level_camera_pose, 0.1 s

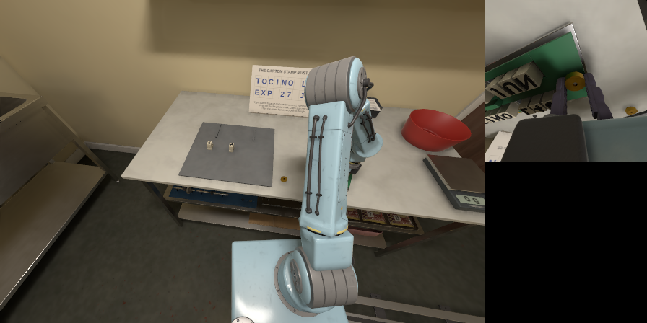R 406 605 416, 0 100 1, -66 1 -75, 25. Base. Camera 1449, 0 78 63, 100 0 0
R602651354500600501434501425025 B500500500

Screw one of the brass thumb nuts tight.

R602651354500600500434500425038
